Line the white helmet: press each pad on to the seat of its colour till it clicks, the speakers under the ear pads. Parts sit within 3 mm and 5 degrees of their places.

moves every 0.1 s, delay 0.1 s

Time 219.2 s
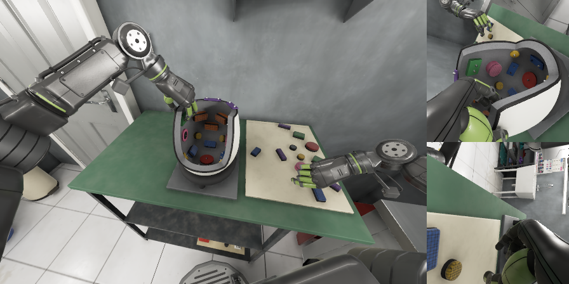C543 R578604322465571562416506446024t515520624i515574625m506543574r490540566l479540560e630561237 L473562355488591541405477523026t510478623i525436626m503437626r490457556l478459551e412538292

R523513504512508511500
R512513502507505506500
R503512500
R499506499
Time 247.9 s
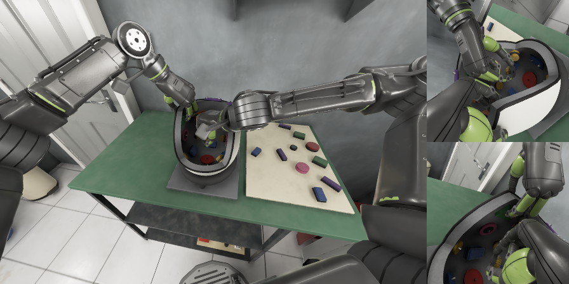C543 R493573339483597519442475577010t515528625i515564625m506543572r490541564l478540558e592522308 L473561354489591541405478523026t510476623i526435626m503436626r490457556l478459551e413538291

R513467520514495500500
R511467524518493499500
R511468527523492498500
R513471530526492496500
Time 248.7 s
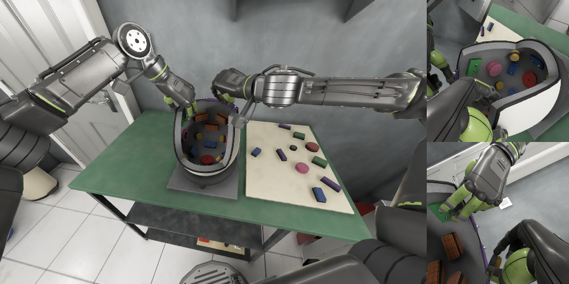C543 R507550364487570570424448539010t515528625i515564625m506543573r490541564l478540558e605525299 L473562354489591541405478523026t510477623i526435626m503436626r490457556l478459551e413538291

R526507525514503489500e506509498
R528516525509506490500e506512500
R530523525505508490500e504513502
R530528523502508490500e502511503
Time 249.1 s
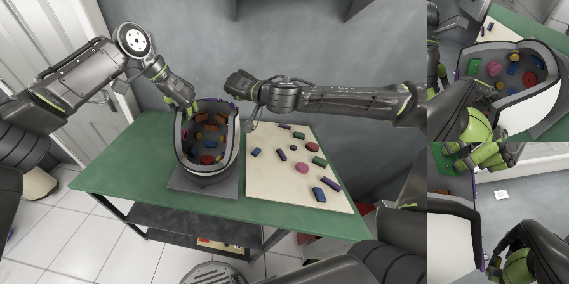C543 R519554377503557582418454535010t515528625i515564625m506543573r490541564l478540558e608529297 L473561354489591541405478523026t510477623i526435626m503436626r490457556l478459551e413538291

R530531520500509491500e501509503
R527531517499509492500e498508505
R525532515498509492500e497507506
R527536515497509492500e495510508
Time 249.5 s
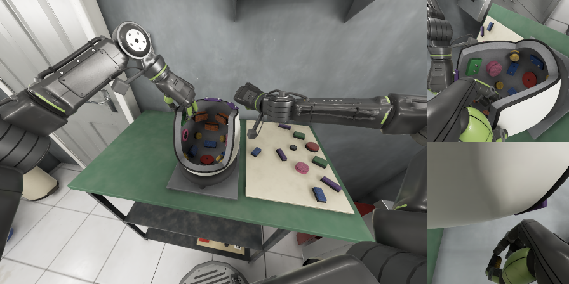C543 R533568386521555580418465546010t515528625i515564625m506543573r490541564l478540558e608533298 L473561354488591541405478523026t510477623i526435626m503436626r490457556l478459551e413538291

R531541515495510491500e495515509
R533545515494511489500
R532546514494512489500
R530544511494511490500e490515512
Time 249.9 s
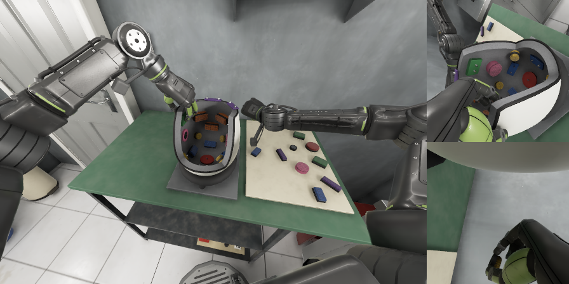C543 R547587393542557571423481561010t515528625i515564625m506543573r490541564l478540558e606539302 L473561354488591541405478523026t510477623i526436626m503436626r490457556l478459551e413538291

R527540509494510491500e489515512
R522534506494509493500e489512511
R517528504496507494500e489509510
R510521502498504497500
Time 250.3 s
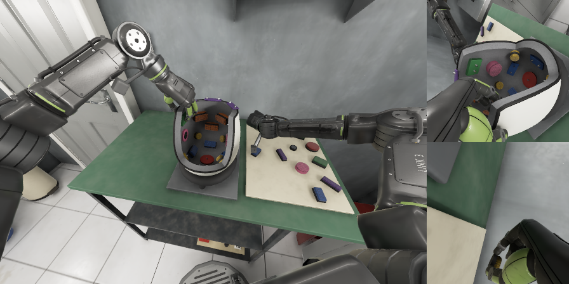C543 R559605397558557558431496573010t515528625i515564625m506543573r490541564l478540558e602545306 L473562354488591541405478523026t510477623i526435626m503436626r490457556l478459551e413538291

R503515499499501499500
R501507498
hold
hold
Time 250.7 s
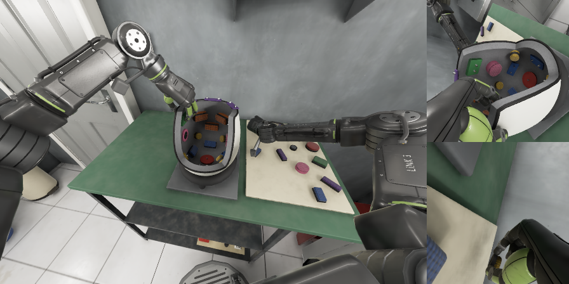C543 R561611398561556556433499574010t515528625i515564625m506543573r490541564l478540558e600547308 L473561354488591541405478523026t510477623i526435626m503436626r490457556l478459551e413538291

R499498499
hold
hold
R499498499
R498498499
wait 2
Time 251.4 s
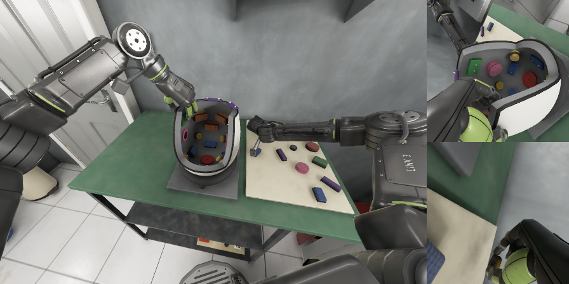C543 R560610398561556556433499574010t515528625i515564625m506543573r490541564l478540558e600547308 L473561354488591541405478523026t510477623i526435626m503436626r490457556l478459551e413538291

hold
R500500498
R500502498
R500504499
R500504499
